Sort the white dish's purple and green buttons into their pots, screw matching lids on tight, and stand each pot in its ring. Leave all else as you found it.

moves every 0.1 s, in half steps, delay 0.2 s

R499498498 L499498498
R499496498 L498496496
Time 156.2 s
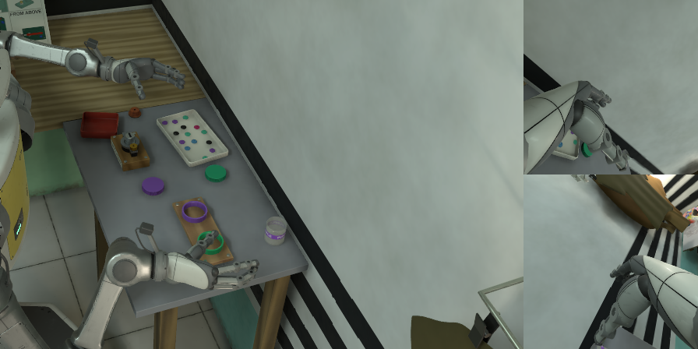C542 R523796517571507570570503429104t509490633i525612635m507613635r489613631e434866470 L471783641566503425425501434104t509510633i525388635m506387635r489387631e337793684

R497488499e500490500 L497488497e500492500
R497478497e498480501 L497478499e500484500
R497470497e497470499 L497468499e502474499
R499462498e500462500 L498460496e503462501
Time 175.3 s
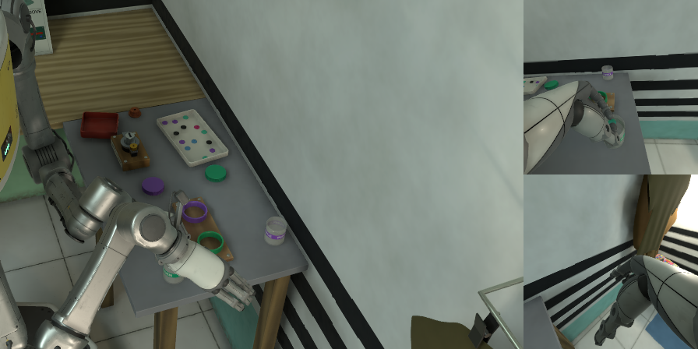C542 R518786489530586541581500441104t509490633i525612635m507613635r489613631e432793431 L492823531535587465428501431002t518462622i519437624m507452570r489454562e406814595

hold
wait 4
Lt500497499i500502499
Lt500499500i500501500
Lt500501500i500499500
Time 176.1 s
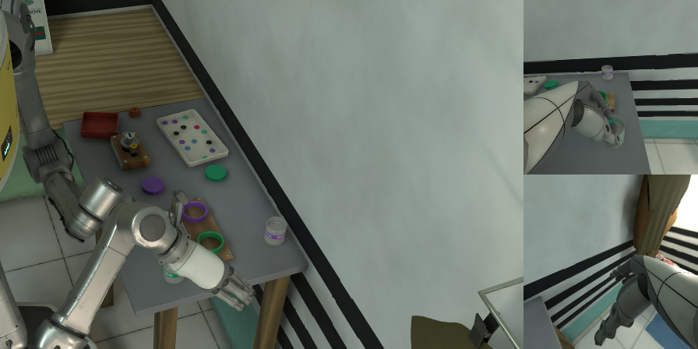C542 R518786489530586541581500441104t509490633i525612635m507613635r489613631e432793431 L492823531535587464427501431002t518462622i519437624m507452570r489454562e406814596

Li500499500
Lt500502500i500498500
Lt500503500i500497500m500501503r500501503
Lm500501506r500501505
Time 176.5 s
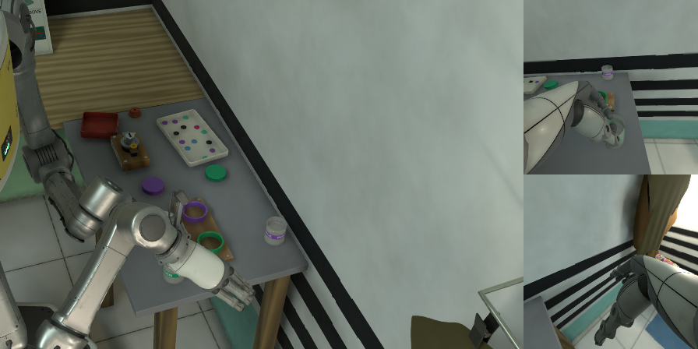C542 R518786489530586541581500441104t509490633i525612635m507613635r489613631e432793431 L492823531535587464427501431003t517463622i519436624m507452570r489454562e406814596

Lt500501500m500501508r500502507
Lm500500506
Lm500500502r500501504
L496492517500498500500m500500502
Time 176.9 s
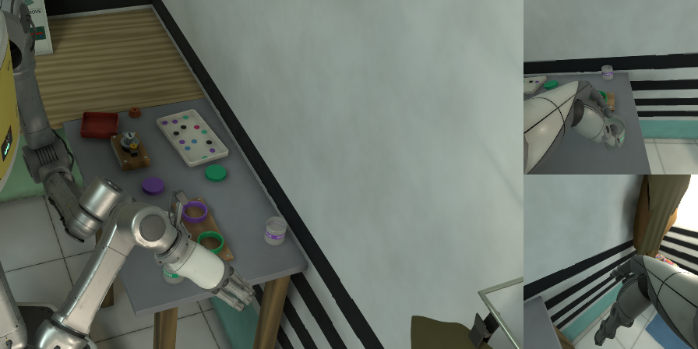C542 R518786489530586541581500441104t509490633i525612635m507613635r489613631e432793431 L492823531535587464427501431006t517465622i519433624m507453577r489456568e406814596

L494480542502496504500
L491480569502496505500e496502535
L488490593504496505500m500499501e486502558
L487498606504496505500e478502569
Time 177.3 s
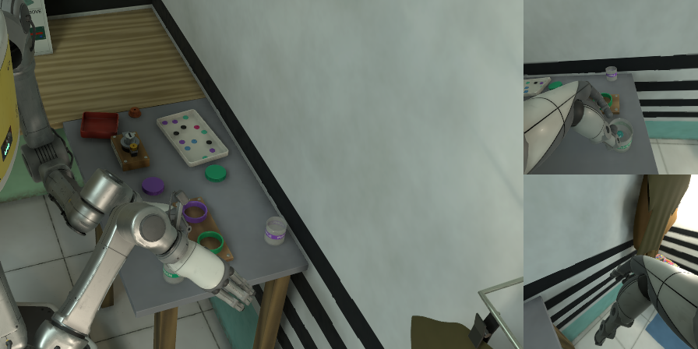C542 R518786489530586541581500441104t509490633i525612635m507613635r489613631e432793431 L491821537534588465429500430006t517465622i519433624m507454579r489457571e405814597

L488502608504496505500e474500570
L488504608504496505500e472496571
L487504606506494504500e470492572
L487504606506494504500e470488570
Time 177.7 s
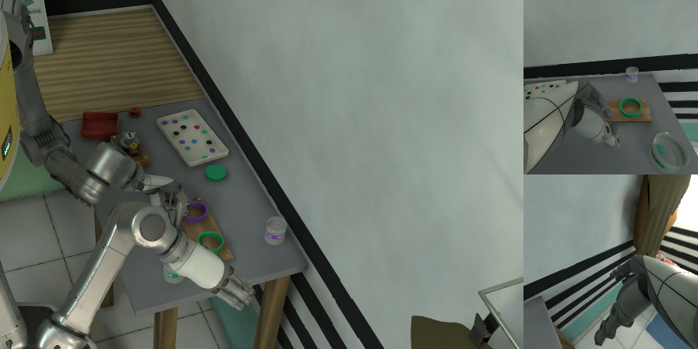C542 R518786489530586541581500441104t509490633i525612635m507613635r489613631e432793431 L489821560531590469430499428006t517465622i519433624m507453580r489457571e400815611

L486504609504496505500e468486571
L488504608504496505500e468482571
L488504608504496505500e467478569
L487502606504494505500e467474569
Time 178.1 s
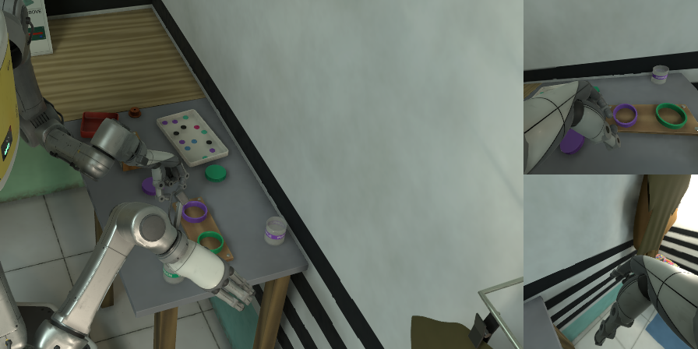C542 R518786489530586541581500441104t509490633i525612635m507613635r489613631e432793431 L486822584529592473433499426006t517465622i519433624m507453580r489457571e393812627

L486502607506494504500e466470567
L486504607507496506500e463466564
L487504606506496504500e464464562
L487504606504494505500e466462561
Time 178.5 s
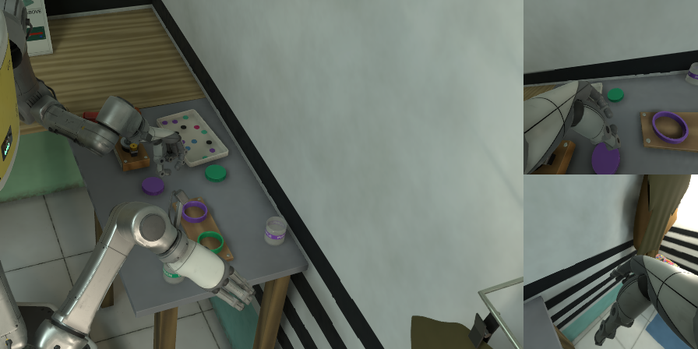C542 R518786489530586541581500441104t509490633i525612635m507613635r489613631e432793431 L484823607526594477435499424006t517465622i519433624m507453580r489457571e385807643

L487504606504494505500e467458558
L487502606506496504500
L487502606506496504500
L487504606504494505500e470456546
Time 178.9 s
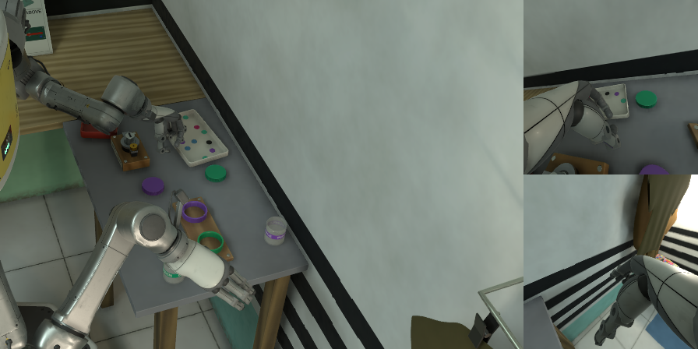C542 R518786489530586541581500441104t509490633i525612635m507613635r489613631e432793431 L481824631524595480438499422006t517465622i519433624m507453580r489457571e376798657

L487504606504494505500e474454544
L487502606506496504500e476454541
L487504604506496504500e478458536
L487510591506496504500e485466526
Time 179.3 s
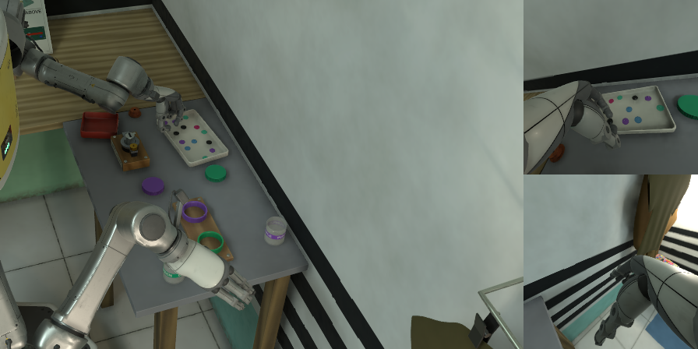C542 R518786489530586541581500441104t509490633i525612635m507613635r489613631e432793431 L479826655520597484441499420006t517465622i519433624m507453580r489457571e369788667

L490518572506494504500
L493518544
L497506519503498501500
hold
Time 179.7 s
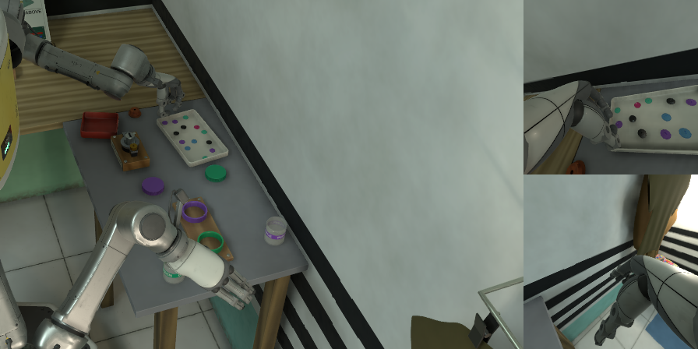C542 R518786489530586541581500441104t509490633i525612635m507613635r489613631e432793431 L477829673518598487443500418006t517465622i519433624m507453580r489457571e365780673

L498498496
hold
L504504494
L515512489
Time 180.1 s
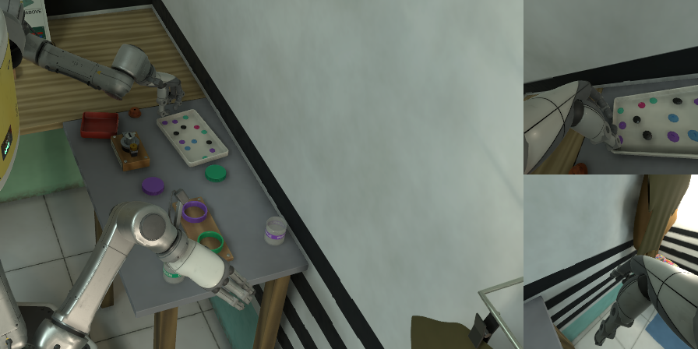C542 R518786489530586541581500441104t509490633i525612635m507613635r489613631e432793431 L476830674517598488444500417006t517465622i519433624m507453580r489457571e365780673

L518522486
L510526489
L504522494
L499516498
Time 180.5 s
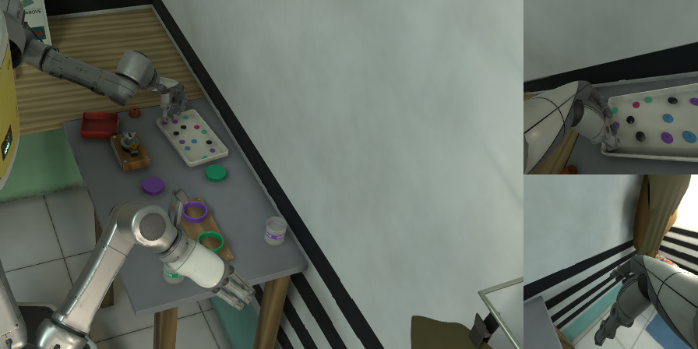C542 R518786489530586541581500441104t509490633i525612635m507613635r489613631e432793431 L480833672517598488444500417006t517465622i519433624m507453580r489457571e368783672

L497512499
hold
Li499500500
hold
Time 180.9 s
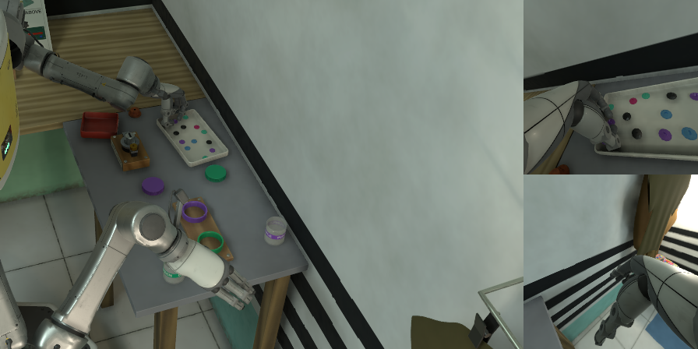C542 R518786489530586541581500441104t509490633i525612635m507613635r489613631e432793431 L480837672517598488444500417006t517465622i519433624m507453580r489457571e368785670

hold
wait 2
L499496498
hold
hold
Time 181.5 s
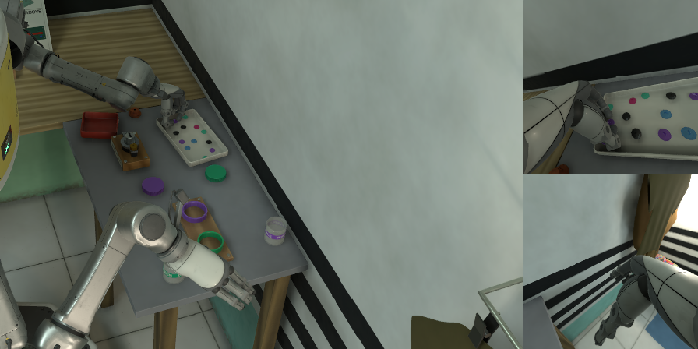C542 R518786489530586541581500441104t509490633i525612635m507613635r489613631e432793431 L480837672517598488444500417006t517465622i518433624m507453580r489457571e368785670

hold
Lt501496500i501504500
Lt501495500i501505500
Lt501495500i501505500
Lt501495500i500505500
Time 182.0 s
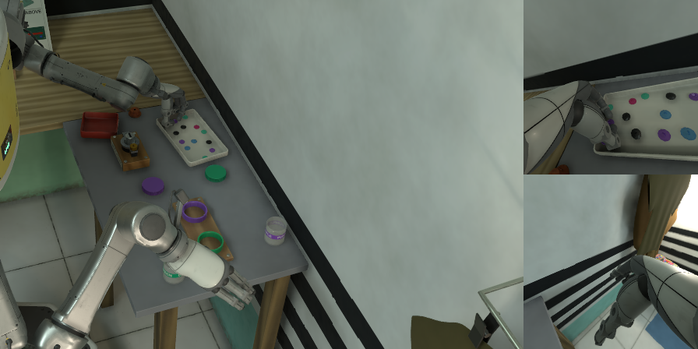C542 R518786489530586541581500441104t509490633i525612635m507613635r489613631e432793431 L480837672517598488444500417004t517464623i519435624m507453580r489457571e368785670

Lt500498499i500502499
Lt500496498i500504497m500500497r500500497
L498492501
L497484499t501494498i501506498m500500496r500500497
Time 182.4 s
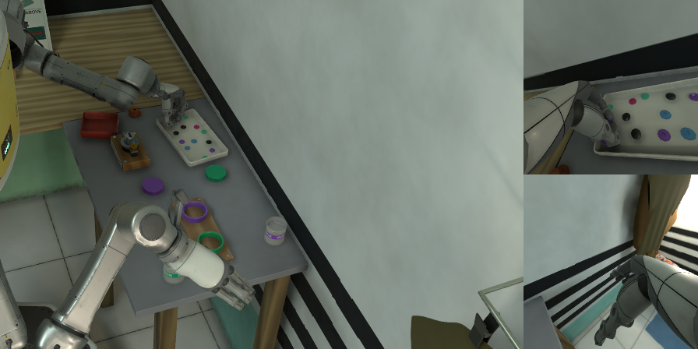C542 R518786489530586541581500441104t509490633i525612635m507613635r489613631e432793431 L480837672517598488444500417000t518461623i519437624m507453580r489457571e368785670

L497474499t500496499m500500497r500500497e506486513
L497466499t500497500m500500497r500500497
L499462498t500500501i500499501m500500505r500500504
L499462498t500498501i500502501
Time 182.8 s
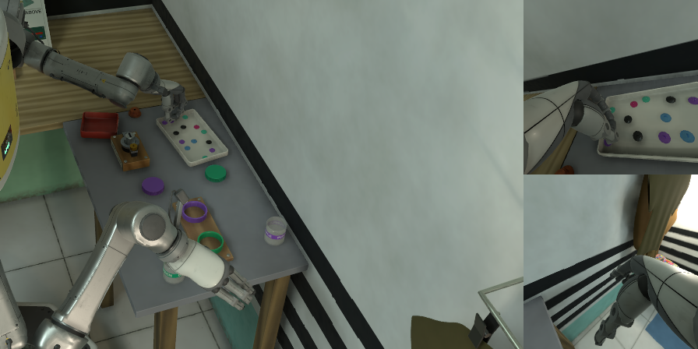C542 R518786489530586541581500441104t509490633i525612635m507613635r489613631e432793431 L480833672517598488444500417000t519456621i520442622m507453575r489457567e368784671

L499474498t500499500i500501500m500500504r500500504
Lt500496498i500505498m500500498r500499498
Lt500497499i500503499m500500496r500500497
Lr500500497
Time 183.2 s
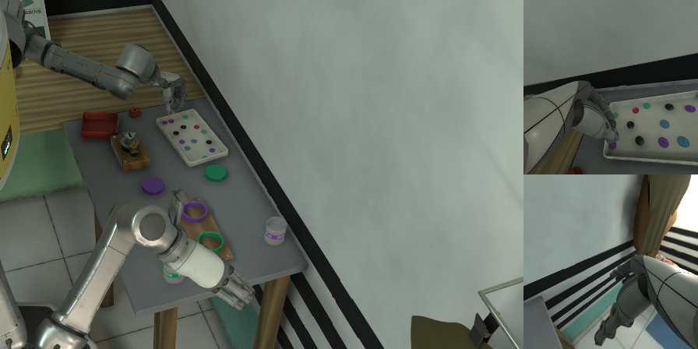C542 R518786489530586541581500441104t509490633i525612635m507613635r489613631e432793431 L480827672518598488444500417000t519456622i520442623m507453580r489457571e369781673

Lm500500498r500500497
L502490495499490498500t500500499i500500499r500500499
L509480492500476496500t499505500i499495500m500500502r500500502
L523484483499460494500t499509500i499491500m499501504r500500505
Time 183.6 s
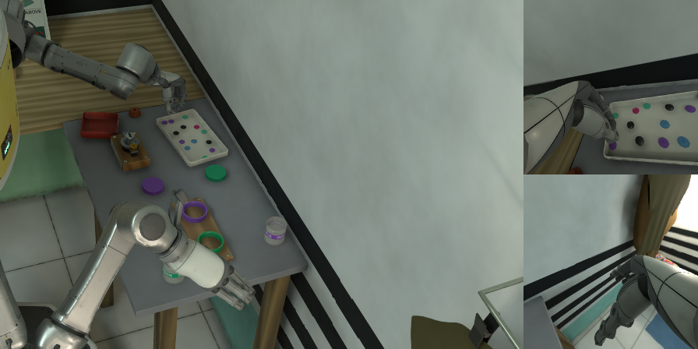C542 R518786489530586541581500441104t509490633i525612635m507613635r489613631e432793431 L480827672518598488444500417000t519456622i519443624m507453576r489456567e369781673

L533494477499446492500t499508500
L543504473499440492500m500500502e590568432
L545508469500440491500m500499501e600560428
L542510471500438491500e598552424
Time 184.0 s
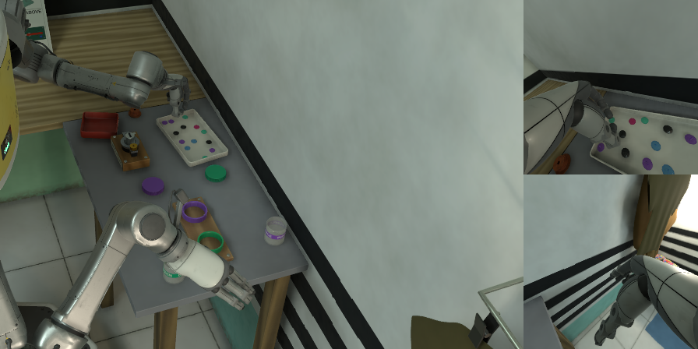C542 R518786489530586540581500441104t509490633i525612635m507613635r489613631e432793431 L486824669526596494474501403004t517464622i519434624m507454579r489456571e378791665

L536512473499438492500e594542422
L528516479499450494500e572528436
L518520486500468496500
L508514492501482497500
